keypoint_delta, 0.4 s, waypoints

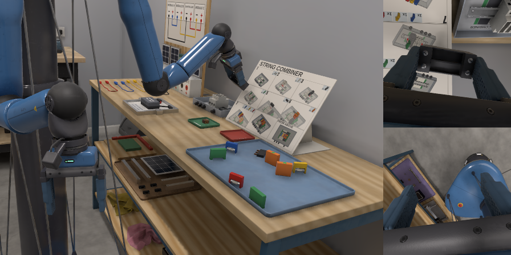R -210 418 674, 9 99 -8, -99 8 -11, 94. L 208 278 1518, 39 82 42, -47 -21 86, 77. Base. Camera 472, 2 32 95, 100 -8 0

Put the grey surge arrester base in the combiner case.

R500500500 L507509543517482506404530526 B500500500
